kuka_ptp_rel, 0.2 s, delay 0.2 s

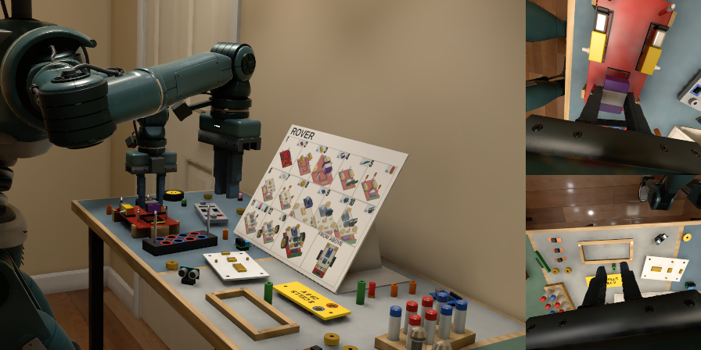R joints 106 102 -93 128 -85 101 16, 278 -423 221, 0 0 -100, -19 98 0, 22. L joints 78 31 -98 122 -106 84 3, 325 73 75, 0 0 -100, 100 1 0, 33. Torso joints 405. Base. Camera -205 -1395 471, 48 85 -20, 87 -48 5

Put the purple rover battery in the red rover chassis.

R: PTP_REL {A1 -0.02, A2 0.01, A3 -0.02, A4 -0.06, A5 -0.02, A6 -0.03, A7 -0.07}
L: PTP_REL {A1 -0.32, A2 -2.43, A3 -0.70, A4 -4.71, A5 3.60, A6 2.02, A7 -2.85}
L: GRIP(0.1)
